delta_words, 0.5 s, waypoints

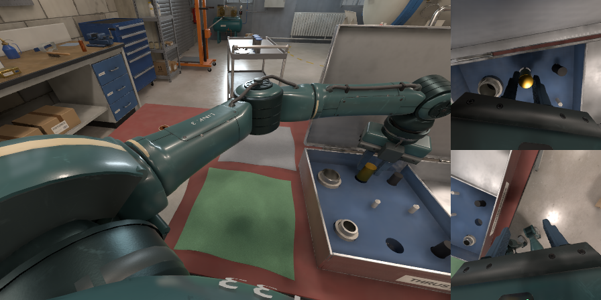R 413 247 -20, 16 98 9, 44 1 -90, 68. L 376 343 336, 8 99 15, 84 1 -54, 27. Base. Head 43 40. Camera 417, 0 64 77, 100 0 0

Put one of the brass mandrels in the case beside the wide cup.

R right 0 L down 4 close 4 B500500500 E500500
